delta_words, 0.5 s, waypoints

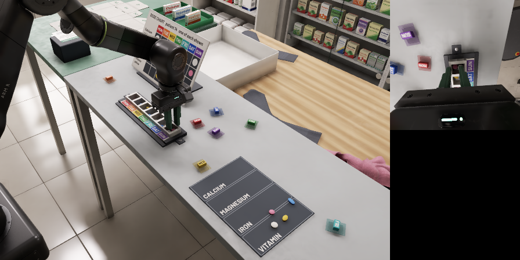R -71 689 865, 0 100 0, -78 0 -62, 19. Base. Camera 729, 0 64 77, 100 1 0

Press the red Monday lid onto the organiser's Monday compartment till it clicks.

R right 6 up 16 away 3 ccw 8
